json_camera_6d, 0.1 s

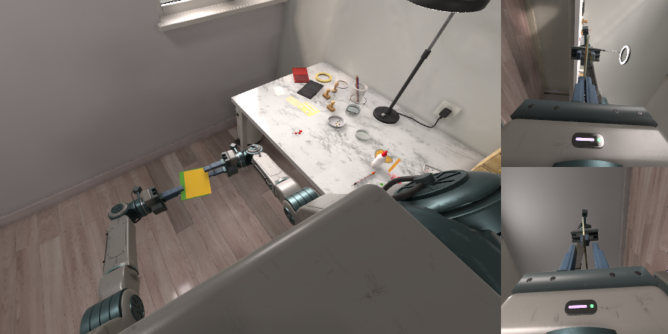R -170 20 849, -91 34 -23, 2 58 81, 30. L -263 86 803, 87 -40 29, 0 -59 -81, 2. Camera 1434, 0 -59 -81
{"right": {"position": [-0.170, 0.020, 0.849], "rotation": [-0.412, -0.737, 0.536, 0.017, 0.582, 0.813], "gripper": 0.030}, "left": {"position": [-0.263, 0.086, 0.803], "rotation": [-0.497, -0.703, 0.510, 0.000, -0.587, -0.809], "gripper": 0.002}}

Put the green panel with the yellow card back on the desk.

{"right": {"position": [-0.170, 0.038, 0.835], "rotation": [-0.197, -0.794, 0.576, 0.010, 0.585, 0.811], "gripper": 0.030}, "left": {"position": [-0.263, 0.086, 0.803], "rotation": [-0.497, -0.703, 0.509, 0.000, -0.587, -0.810], "gripper": 0.000}}
